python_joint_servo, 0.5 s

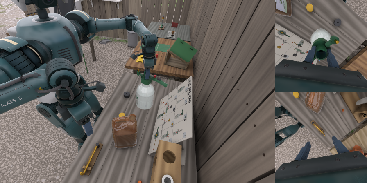R joints 115 76 -99 120 103 -100 -15, 358 -333 339, 0 1 -100, 86 -50 -1, 73. L joints 92 30 -90 90 -88 91 80, 492 119 261, -1 0 -100, -33 94 0, 37. Torso joints 439. Base. Camera 594 -553 746, -16 72 -68, 97 25 3
right.servo_j([2.010, 1.334, -1.735, 2.095, 1.799, -1.744, -0.270])
right.gripper.move(0.073)
left.servo_j([1.610, 0.530, -1.579, 1.579, -1.532, 1.586, 1.389])
left.gripper.move(0.037)
torso.move(0.439)
base.move(0.000, 0.000, 0.000)

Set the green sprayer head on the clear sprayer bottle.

right.servo_j([2.011, 1.336, -1.735, 2.096, 1.800, -1.745, -0.271])
left.servo_j([1.598, 0.524, -1.576, 1.563, -1.542, 1.578, 1.090])
left.gripper.move(0.028)
base.move(0.000, 0.000, -0.001)
